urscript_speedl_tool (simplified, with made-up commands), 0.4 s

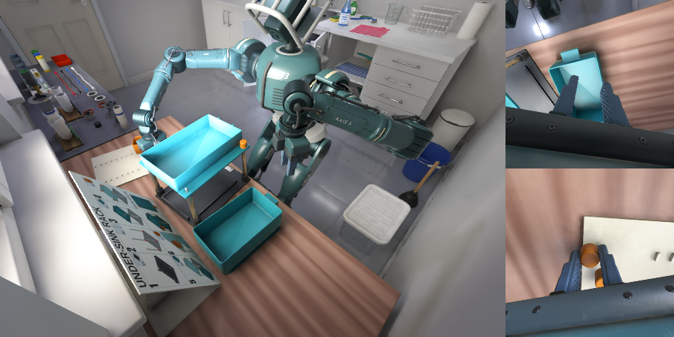R -416 714 768, 0 100 0, -65 0 -76, 25. L 98 464 466, 1 100 0, 27 0 -96, 33. Base. Camera 742, 0 71 70, 100 0 0

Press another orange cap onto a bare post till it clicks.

right: speedl(in_tool([-0.003, 0.000, -0.055, 0.00, 0.00, 0.04]), a=5)
right: rq_move(223)
left: speedl(in_tool([0.000, 0.000, 0.000, 0.00, 0.00, 0.00]), a=5)
left: rq_move(179)
set_base([0.000, 0.000, 0.000])
